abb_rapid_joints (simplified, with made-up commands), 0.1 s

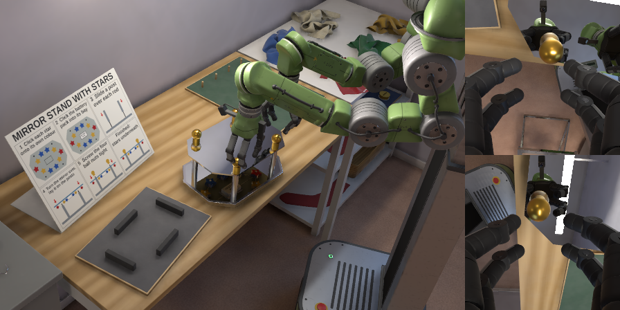R joints -37 -13 69 62 104 165 159, 409 47 190, 1 0 -100, 95 -31 1, 42, tips 19 -29 146, 18 29 146, -18 29 147, -18 -29 147. L joints 5 -27 93 44 125 141 -166, 473 231 187, 0 1 -100, -28 -96 -1, 42, tips 18 29 147, 18 -29 147, -18 -29 146, -18 29 147. Torso joints 729. Base. Camera 263 1407 1172, 16 -76 -64, -96 -27 8
T_ROB_R: MoveAbsJ [-36.9,-12.7,69.0,62.3,104.4,165.0,159.3], v10, fine, tool0;
T_ROB_R: g_MoveTo 42.4;
T_ROB_R: Set_thumb [18.5,-29.1,146.4];
T_ROB_R: Set_index [18.4,29.3,146.3];
T_ROB_R: Set_middle [-18.4,29.0,146.6];
T_ROB_R: Set_ring [-18.4,-28.9,146.6];
T_ROB_L: MoveAbsJ [4.7,-26.6,92.5,43.9,124.6,141.5,-166.2], v10, fine, tool0;
T_ROB_L: g_MoveTo 41.8;
T_ROB_L: Set_thumb [18.3,28.8,146.6];
T_ROB_L: Set_index [18.4,-29.0,146.6];
T_ROB_L: Set_middle [-18.4,-28.8,146.5];
T_ROB_L: Set_ring [-18.4,29.1,146.8];
Set_torso [728.9];
Set_base [0.0,0.0,0.0];

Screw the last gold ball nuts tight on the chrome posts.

T_ROB_R: MoveAbsJ [-35.4,-11.5,80.6,49.1,105.6,163.8,144.8], v600, fine, tool0;
T_ROB_R: g_MoveTo 59.6;
T_ROB_R: Set_thumb [18.5,-40.3,146.4];
T_ROB_R: Set_index [18.4,39.9,146.3];
T_ROB_R: Set_middle [-18.4,40.6,146.6];
T_ROB_R: Set_ring [-18.4,-40.6,146.6];
T_ROB_L: MoveAbsJ [10.2,-23.9,94.2,41.6,121.0,146.1,-161.2], v300, fine, tool0;
T_ROB_L: g_MoveTo 58.3;
T_ROB_L: Set_thumb [18.3,39.5,146.7];
T_ROB_L: Set_index [18.4,-39.7,146.6];
T_ROB_L: Set_middle [-18.4,-39.9,146.5];
T_ROB_L: Set_ring [-18.4,39.7,146.8];
Set_base [-0.2,0.1,0.0];
